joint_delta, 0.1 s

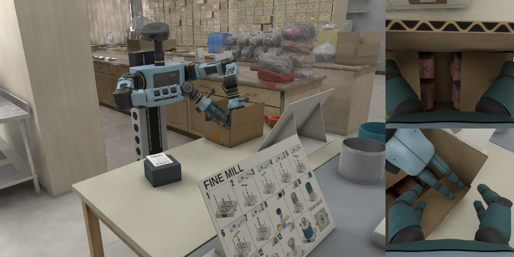R joints 83 42 -82 109 -119 51 -56, 566 -19 949, 57 51 -64, 66 -75 0, 100, tips 19 -58 131, 19 58 131, -19 58 131, -19 -58 131. L joints 103 22 -105 77 -91 70 -35, 607 82 898, 32 -3 -95, -4 -100 1, 112, tips 18 94 113, 19 -94 113, -19 -96 111, -19 93 114. Torso joints 602. Base. Camera 1567 -1100 1396, -71 63 -33, 67 74 -3

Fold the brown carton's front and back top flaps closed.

R577524531531595556485501t500500500i500501500m500500500r500500500 L502499496504496503501499t500500500i500500500m500506505r500501499 T496 B500500500
